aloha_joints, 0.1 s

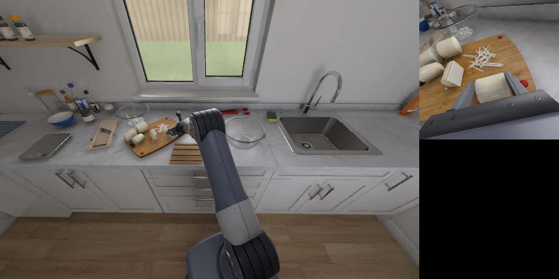R joints -3 60 59 66 20 102, 801 115 968, 73 36 -59, 45 -90 0, 70. Torso joints 528. Base. Camera 21 127 1560, 70 -24 -67, -32 -95 0
[-0.059, 1.048, 1.035, 1.145, 0.356, 1.776, 0.63, 0.528, 0.000, 0.000, 0.000]

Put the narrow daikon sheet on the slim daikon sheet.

[-0.059, 1.050, 1.031, 1.137, 0.358, 1.784, 0.61, 0.528, 0.000, 0.000, 0.000]
